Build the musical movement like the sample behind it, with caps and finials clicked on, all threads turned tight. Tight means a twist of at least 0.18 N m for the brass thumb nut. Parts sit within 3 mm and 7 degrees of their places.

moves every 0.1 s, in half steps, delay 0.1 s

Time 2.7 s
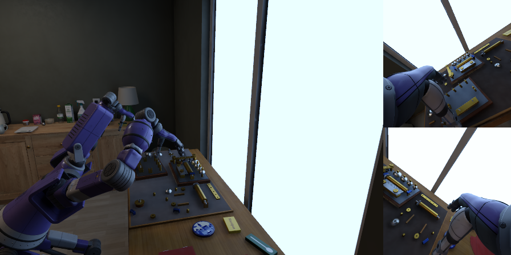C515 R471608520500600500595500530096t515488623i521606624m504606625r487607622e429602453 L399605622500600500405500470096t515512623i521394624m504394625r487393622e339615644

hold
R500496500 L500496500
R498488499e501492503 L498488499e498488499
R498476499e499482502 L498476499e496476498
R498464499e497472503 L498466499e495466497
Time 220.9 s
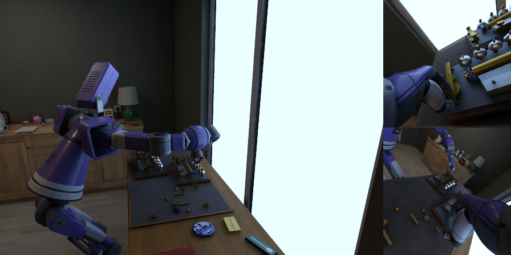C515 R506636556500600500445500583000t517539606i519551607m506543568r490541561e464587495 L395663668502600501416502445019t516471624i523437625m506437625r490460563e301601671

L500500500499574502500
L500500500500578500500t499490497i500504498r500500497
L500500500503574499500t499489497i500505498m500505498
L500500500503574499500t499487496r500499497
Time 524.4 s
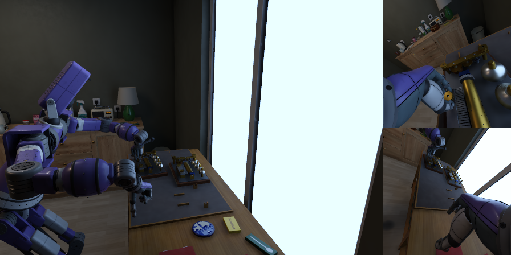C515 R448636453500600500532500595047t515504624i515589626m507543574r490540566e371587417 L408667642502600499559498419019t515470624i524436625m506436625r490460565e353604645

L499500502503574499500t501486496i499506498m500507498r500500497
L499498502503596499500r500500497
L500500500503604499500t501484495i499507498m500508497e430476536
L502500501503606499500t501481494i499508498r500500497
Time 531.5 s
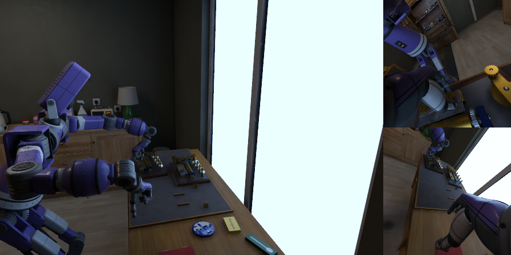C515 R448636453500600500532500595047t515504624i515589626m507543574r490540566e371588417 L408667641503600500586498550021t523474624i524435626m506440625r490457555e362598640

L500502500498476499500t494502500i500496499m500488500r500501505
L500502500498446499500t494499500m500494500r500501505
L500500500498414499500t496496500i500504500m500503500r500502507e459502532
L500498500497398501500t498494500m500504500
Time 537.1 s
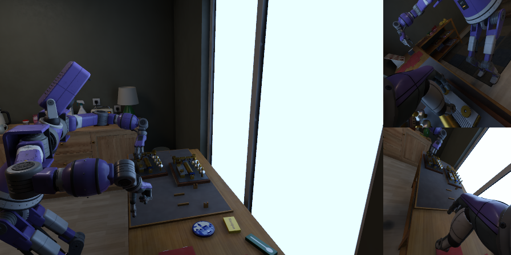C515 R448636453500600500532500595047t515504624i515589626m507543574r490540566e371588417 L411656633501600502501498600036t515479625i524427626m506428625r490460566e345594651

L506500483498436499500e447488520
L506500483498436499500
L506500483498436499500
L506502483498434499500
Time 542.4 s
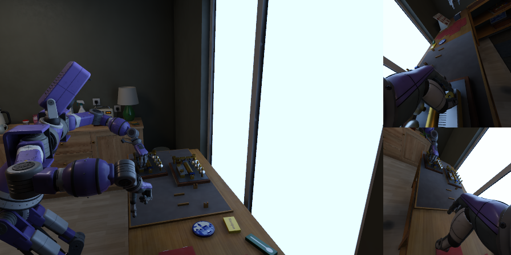C515 R448636453500600500532500595047t515504624i515589626m507543574r490540566e371587417 L416667620501600499432501573011t526470624i529442626m505446624r490459557e334593655

Li491518492r499499499
Lt490478492i494514495m501509496r500499499
L500500500t496493498i500507498m501504498r500500499
Lt501501500i503502499m500501499r501501501
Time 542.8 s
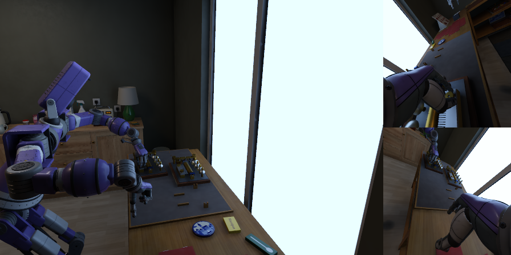C515 R448636453500600500532500595047t515504624i515589626m507543574r490540566e371587417 L416667621500600500432500573012t525469624i527440626m505445625r490458556e334593655

Lt500502500i502500499m500499499r500501501
L498500499499500502500t499502500i501500499m500498500
L498500499499498502500t499502500i500499499m500497500
L499500497500494500500t497505500i499495499m500492500r500500501
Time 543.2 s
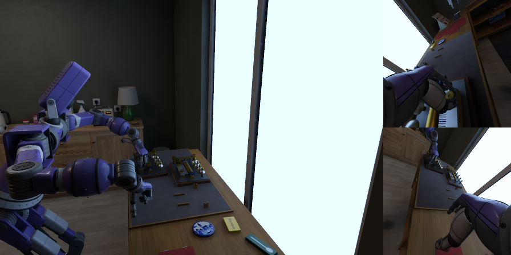C515 R448636453500600500532500595047t515504624i515589626m507543574r490540566e371587417 L416667621500600500432500573016t526472624i530438626m504443624r490459557e334593655

L499500497500488500500t493508500i497489499m501486500r500501505
L498500499500480500500t492505501i496491500m501486501r500501505
L498500499500464500500t493501501i496496501m502493501r500501506
L499500502500448500500t495497501i497501501m501500501r500500505
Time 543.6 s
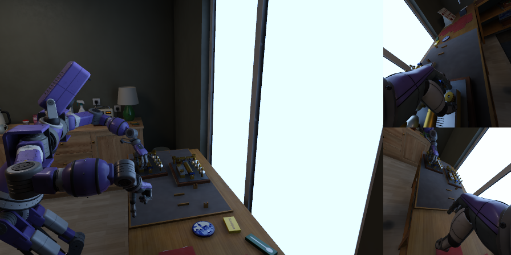C515 R448636453500600500532500595047t515504624i515589626m507543574r490540566e371587417 L416667620500600500423500564035t519479624i527429625m505429625r490460561e333592656

L500500500500442500500i498501500m501500500r500500504
L499500497500438500500t498493500i498506500m500505500e486514502
L501500498500434500500t499493500i499507500m500505500e487534500
L502500501500430500500e492540498
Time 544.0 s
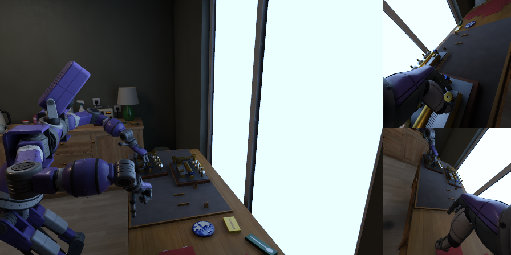C515 R448636453500600500532500595047t515504624i515589626m507543574r490540566e371587417 L416667620499600500403499525027t515474625i524432626m506431625r490460566e330592657

L503500503500448500500t500499500i500507500m500505500
L504498502501476498500i500507500m500505500
Li500502499m500505500
L500500500500500500500m500505500
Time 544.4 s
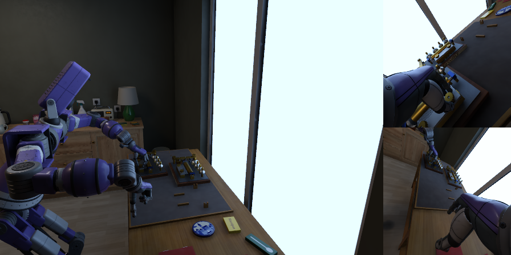C515 R448636453500600500532500595047t515504624i515589626m507543574r490540566e371588417 L416667620500600500400500494021t514474625i524439627m506438626r490460566e329597656

Lm500505500
L500500500500502500500t502494499i499503500m500501500
L500500500500504500500t503481495i498510498m500506497r500500498
L500500500500504500500t504470489i498515495m499511493r500500497
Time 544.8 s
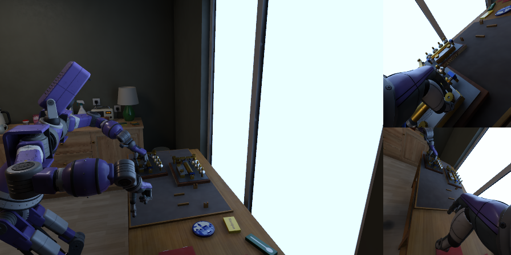C515 R448636453500600500532500595047t515504624i515589626m507543574r490540566e371588417 L416667621500600500400500495019t514474625i524439626m506440626r490460566e329597656

L501500498500508500500t504467488i498516494m499513493
L501500498500516500500i497517494m499513494r500500497
L501500498500528500500t505466486i496518493m500513494r500500497
L501500498500542500500t504468487i496517493m500512494
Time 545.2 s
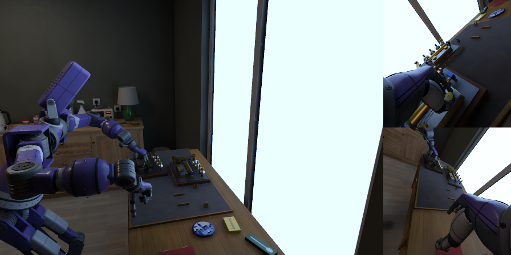C515 R448636453500600500532500595047t515504624i515589626m507543574r490540566e371588417 L416667621500600500400500505015t514471625i525440626m505442624r490460562e328597656

L501500498500550500500t503471489i497516493m500510495r500500497
L501500498500552500500t501469488i496518493
L501500498500554500500t499467486i495520492m500511494r500499497
L501500498500554500500t498465485m500512494
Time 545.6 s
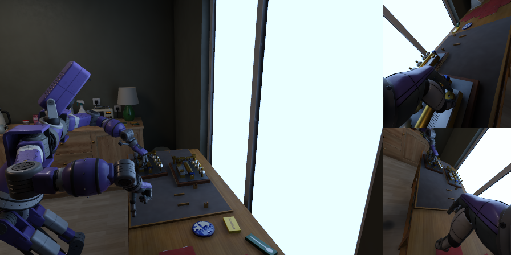C515 R448636453500600500532500595047t515504624i515589626m507543574r490540566e371588417 L416667621500600500408500540015t519471625i525439626m505443624r490460559e328595657

L501500498500552500500t496465485i496521491r500499498
L501500498500552500500t494466485r500499498
L499500497500540500500
L498500499500520500500t491466485m501509495r500499499
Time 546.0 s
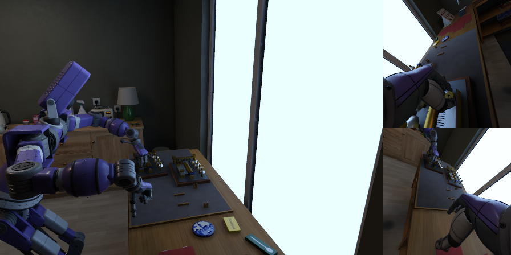C515 R448636453500600500532500595047t515504624i515589626m507543574r490540566e371588417 L416667620500600500429500571013t523470624i525439626m504445624r490458556e332597656

hold
Lt489467486m501510495
Lt491468486i495520492
Lt493484495i497510497m501505498
Lt501500500i499500500m500501500
Lt500501500i499499500m500499500
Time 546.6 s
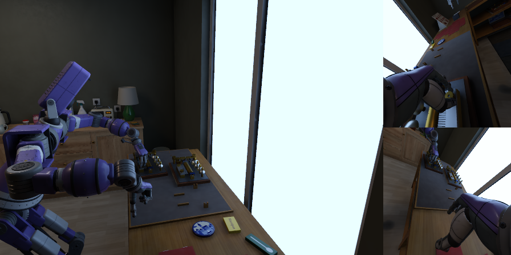C515 R448636453500600500532500595047t515504624i515589626m507543574r490540566e371588417 L416667621500600500432500573014t522470624i526439626m505444624r490457556e333597655

Lt500501500i500499500m500499500
Lt499501500i500498500m500498500
Lt499503500i500497500m500497500
Lt495508500i500491499m500488500r500501504
Lt493509500i498489499m501484500r500501505
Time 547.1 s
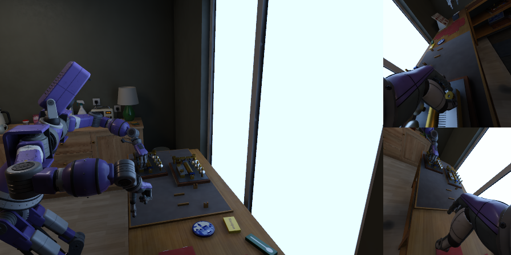C515 R448636453500600500532500595047t515504624i515589626m507543574r490540566e371588417 L416667621500600500433500574020t523473625i526435626m505441625r490457556e333597655

Lt494504499i498493499m502486500r500500506
Lt496500500i498498500m501495501r500501506
Li499501500m501501501r500501505
hold
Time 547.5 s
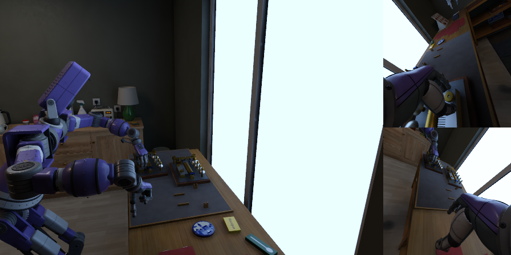C515 R448636453500600500532500595047t515504624i515589626m507543574r490540566e371588417 L416667620500600500433500574039t517479624i524426625m506425625r490458562e333597655

Lt499500500i500501500r500501502
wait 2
L500498500
L500490500
L500480500
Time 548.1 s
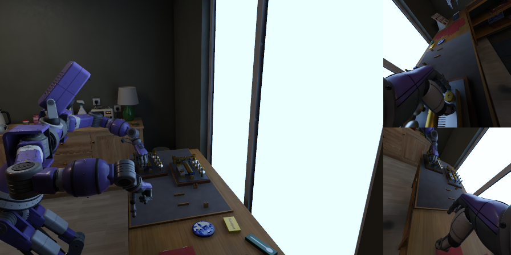C515 R448636453500600500532500595047t515504624i515589626m507543574r490540566e371588417 L416667620500600500433500574036t515479625i524428625m506428626r490460566e333597655

L497468505t500506500i500494500m500494500
L494458513t500511500i500489500m500489500
L489456524t500516500i500484500m500484500
L484458535500498500500
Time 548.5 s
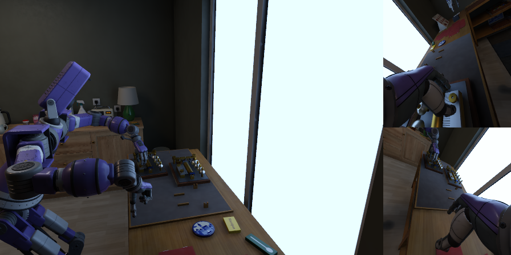C515 R448636453500600500532500595047t515504624i515589626m507543574r490540566e371588417 L415661622500600500433500574046t515484625i524423625m506422626r490460566e331595656

L479462545
L476470553500498500500
L474474556500496500500
L475474554
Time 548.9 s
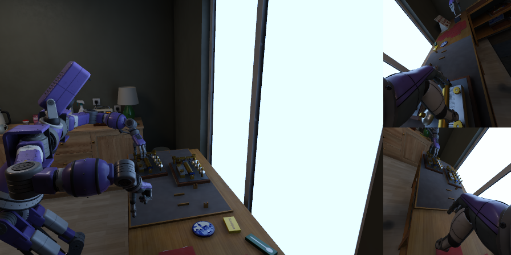C515 R448636453500600500532500595047t515504624i515589626m507543574r490540566e371588417 L411652631500600500432500573070t515496625i524411625m506411626r490460566e324593658

L472474555500496500500
L474472556
L475474554499498502500
L474474556499496502500
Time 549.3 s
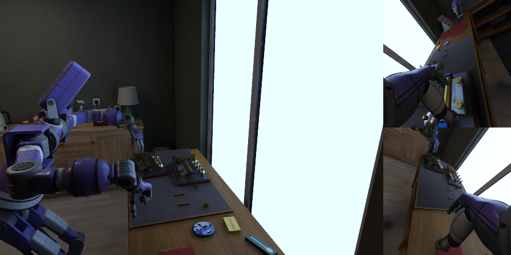C515 R448636453500600500532500595047t515504624i515589626m507543574r490540566e371588417 L405647643501600500430501571070t515496625i524411625m506411626r490460566e317591658

L475474554
L475474554500498500500
L477474551500498500500
L478478543500498500500
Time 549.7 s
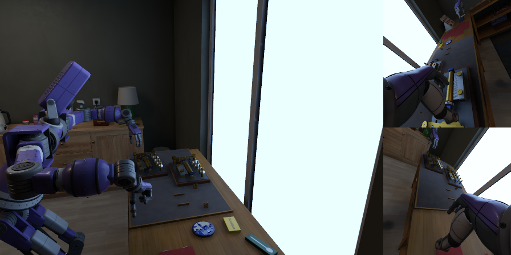C515 R448636453500600500532500595047t515504624i515589626m507543574r490540566e371588417 L399641655500600499428501570070t515496625i524411625m506411626r490460566e313590659

L485484533500498500500
L490490522502498501500
L494496513
L497498505
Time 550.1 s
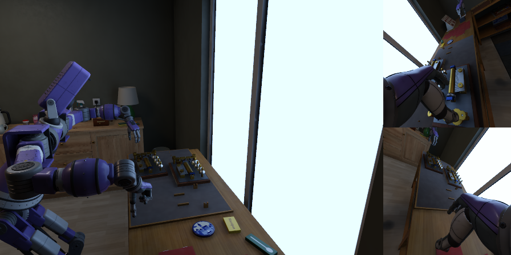C515 R448636453500600500532500595047t515504624i515589626m507543574r490540566e371588417 L396637663500600499427501569070t515496625i524411625m506411626r490460566e311589659

hold
hold
hold
hold
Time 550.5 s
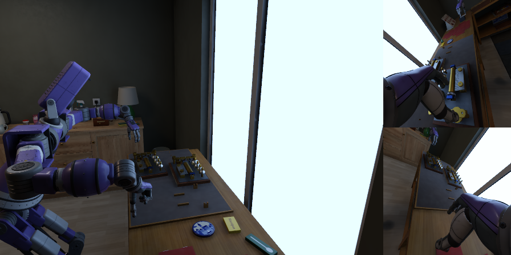C515 R448636453500600500532500595047t515504624i515589626m507543574r490540566e371588417 L395637664500600500427500568070t515496625i524411625m506411626r490460566e311589659

hold
hold
hold
hold
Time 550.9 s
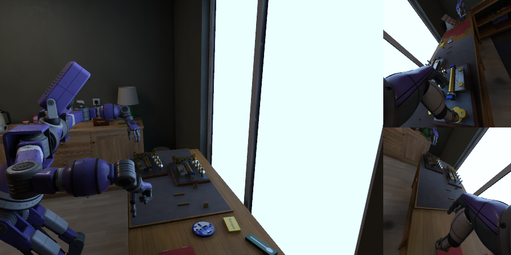C515 R448636453500600500532500595047t515504624i515589626m507543574r490540566e371588417 L395637663500600500427500568070t515496625i524411625m506411626r490460566e311589659

hold
